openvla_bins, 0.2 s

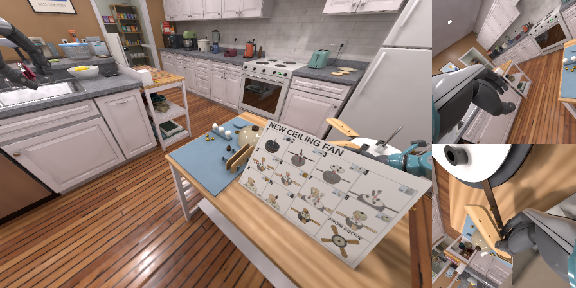R 473 26 561, -61 -54 58, -3 74 67, 0, tips 16 36 124, 22 51 121, 4 51 120. L -387 -147 311, -1 52 86, 5 86 -51, 33, tips 15 -23 124, 21 -71 125, 4 -71 125. Base. Head 0 39. Camera 544, 0 -78 -63

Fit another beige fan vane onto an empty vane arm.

128 133 134 150 126 133 0 128 128 128 128 128 128 128 128 128 128 128 128 128 128 128 87 128 128 128 128 128 128 128 128 128 128 128 128 128 128
